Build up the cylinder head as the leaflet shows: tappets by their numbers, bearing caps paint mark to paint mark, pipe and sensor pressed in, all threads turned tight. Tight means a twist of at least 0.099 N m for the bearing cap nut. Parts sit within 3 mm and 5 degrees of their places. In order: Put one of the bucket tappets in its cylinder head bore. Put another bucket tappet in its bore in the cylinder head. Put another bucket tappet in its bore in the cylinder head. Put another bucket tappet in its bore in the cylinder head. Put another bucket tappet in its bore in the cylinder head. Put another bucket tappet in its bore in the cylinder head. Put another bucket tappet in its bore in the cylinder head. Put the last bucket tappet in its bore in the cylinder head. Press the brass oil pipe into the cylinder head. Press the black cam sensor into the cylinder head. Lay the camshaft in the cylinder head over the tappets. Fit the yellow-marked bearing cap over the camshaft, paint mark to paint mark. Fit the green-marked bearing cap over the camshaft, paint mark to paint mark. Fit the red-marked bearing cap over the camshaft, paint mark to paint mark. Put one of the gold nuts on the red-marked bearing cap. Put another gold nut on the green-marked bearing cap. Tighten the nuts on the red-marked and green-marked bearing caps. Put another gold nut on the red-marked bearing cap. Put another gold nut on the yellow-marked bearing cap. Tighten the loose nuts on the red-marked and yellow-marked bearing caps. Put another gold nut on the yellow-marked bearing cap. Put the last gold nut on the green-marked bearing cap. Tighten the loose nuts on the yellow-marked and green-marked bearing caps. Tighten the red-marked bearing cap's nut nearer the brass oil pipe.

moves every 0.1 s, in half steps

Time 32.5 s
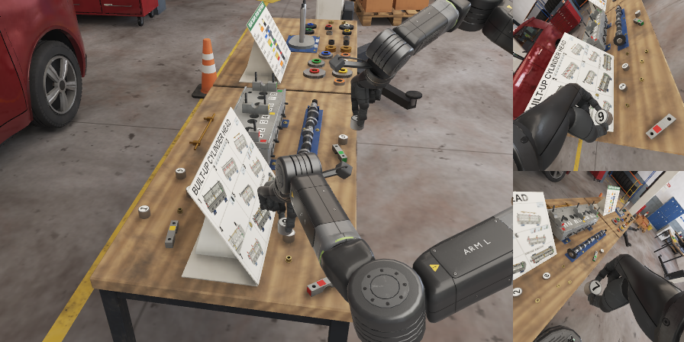C533 R560633509500600500492500600016t516525625i516566625m507545563r490543556l478542551e624573535 L514669455500600500529500404016t515476624i515434625m506455563r490457556l478458551e544626361

Rt501518495 B529432522
B529431523
B529431523
B529431522
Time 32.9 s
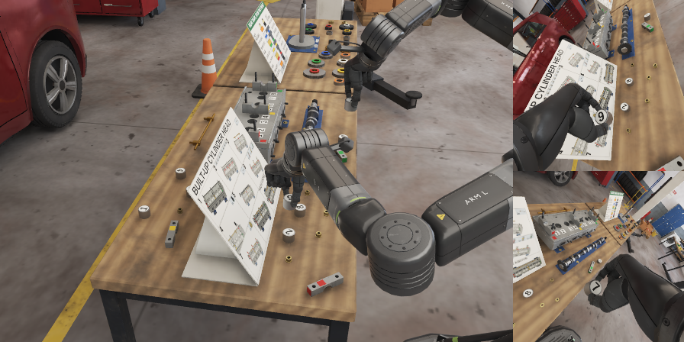C533 R560633537500600500484500599016t516525625i516566625m507545563r490543556l478542551e622573565 L519669481500600500537500407016t515476624i515434625m506455563r490457556l478458551e555626386

B528431522
B529430522
B529431522
B529431522
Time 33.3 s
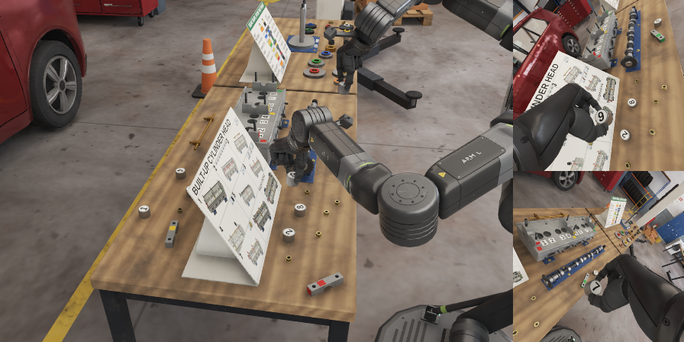C533 R559633564500600500478500598016t516525625i516566625m507545563r490543556l478542551e619573595 L521669504500600500543500410016t515476624i515434625m506455563r490457556l478458551e564626412

B528432522
B528434522
B527435521
B527436521
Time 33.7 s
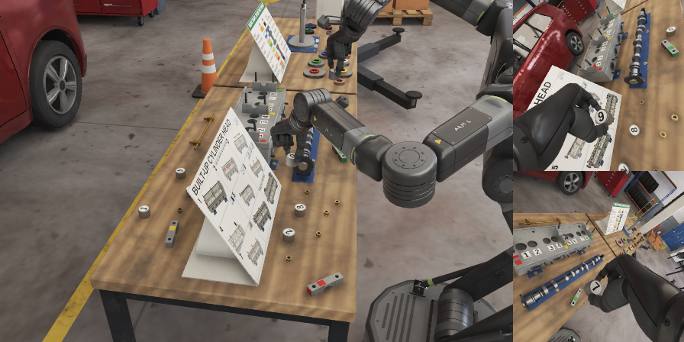C533 R556633586500600500472500596016t516525625i516566625m507545563r490543556l478542551e613573624 L522669525500600500548500412016t515476624i515434625m506455563r490457556l478458551e571626437

B526436520
B525439520
B524441519
B524442519
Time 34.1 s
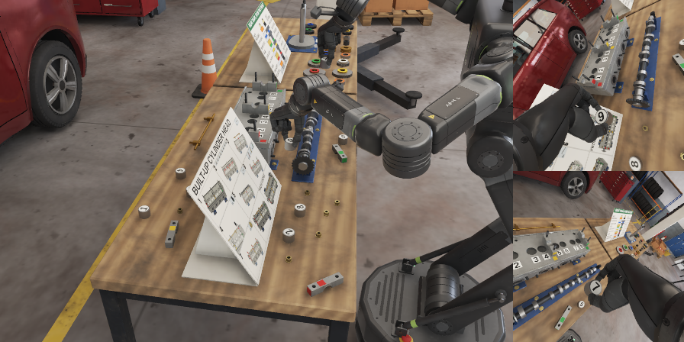C533 R552633609500600500466500594016t516525625i516566625m507545563r490543556l478542551e607573651 L522669546500600500553500415016t515476624i515434625m506455563r490457556l478458551e576626462

B523445518
B522447517
B521449516
B520452515
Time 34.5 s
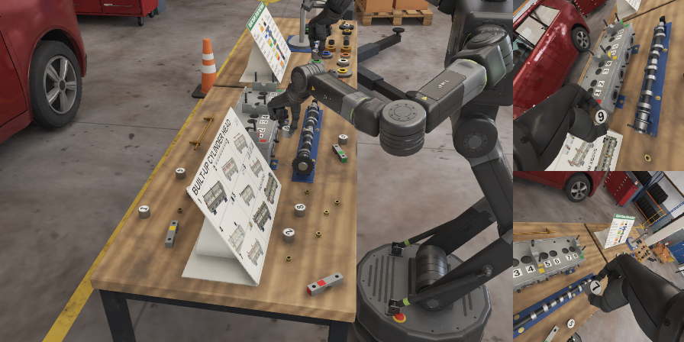C533 R547633631500600500461500592016t516525625i516566625m507545563r490543556l478542551e600573673 L520669566500600500558500419016t515476624i515434625m506455563r490457556l478458551e579626483

B519455514
B517458514
B516461513
B514464512
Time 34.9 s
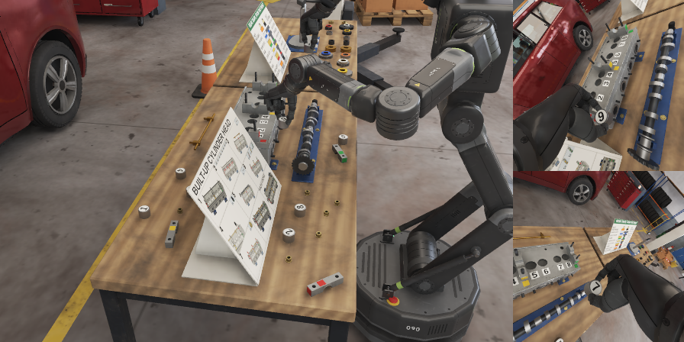C533 R542633647500600500457500590016t516525625i516566625m507545563r490543556l478542551e593573691 L518669581500600500562500421016t515476624i515434625m506455563r490457556l478458551e580626499

B513467510
B512471509
B511475508
B509477508
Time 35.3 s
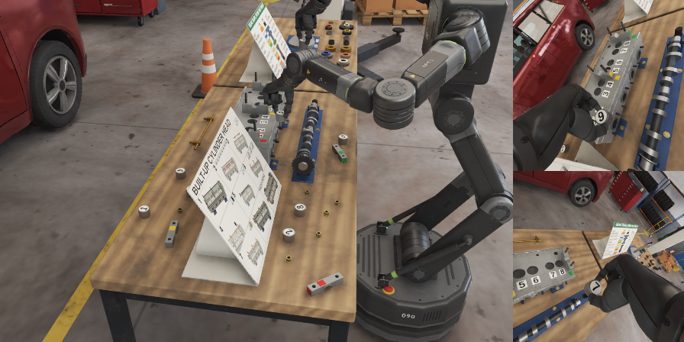C533 R538633658500600500454500589016t516525625i516566625m507545563r490543556l478542551e588573703 L517669591500600500564500423016t515476624i515434625m506455563r490457556l478458551e581626511

B507481506
B506485505
B505489504
B503493502
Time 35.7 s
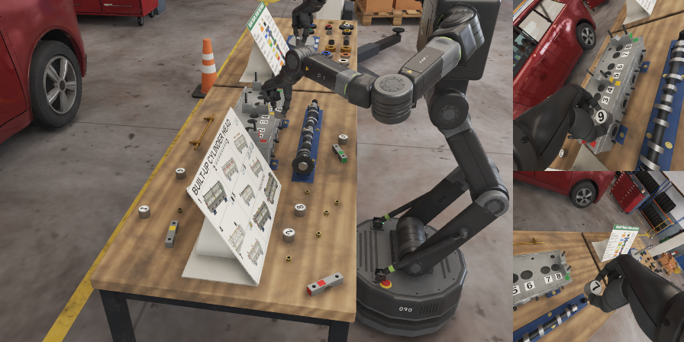C533 R536633663500600500453500588016t516525625i516566625m507545563r490543556l478542551e585573709 L516669596500600500565500424016t515476624i515434625m506455563r490457556l478458551e581626517

B501496501
hold
hold
hold
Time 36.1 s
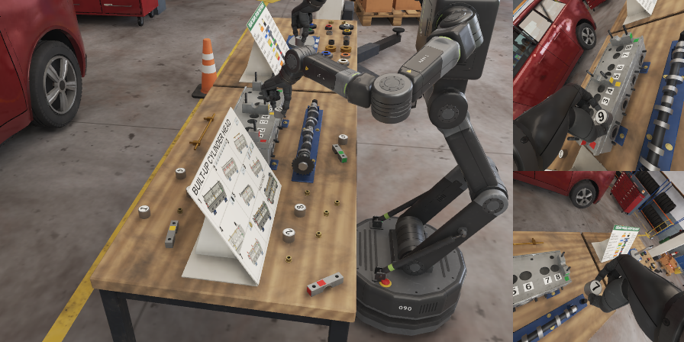C533 R536633664500600500452500588016t516525625i516566625m507545563r490543556l478542551e585573710 L516669596500600500565500424016t515476624i515434625m506455563r490457556l478458551e582626518

hold
hold
hold
hold
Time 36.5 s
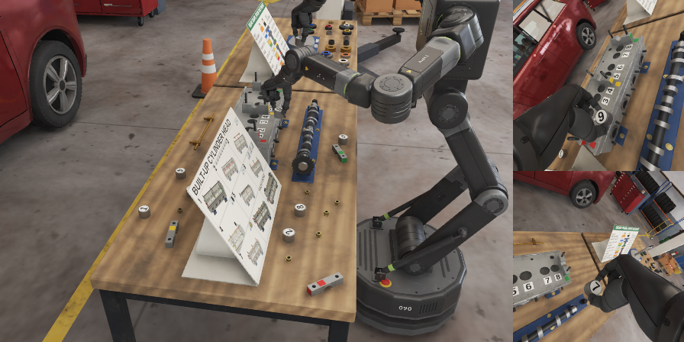C533 R536633664500600500452500588016t516525625i516566625m507545563r490543556l478542551e585573710 L516669596500600500565500424016t515476624i515434625m506455563r490457556l478458551e581626518

hold
R522498498e507484501 L500474510500494500500
R545498495e516466500 L496452525500486500500
R566496492e522452495 L487444554500476500500
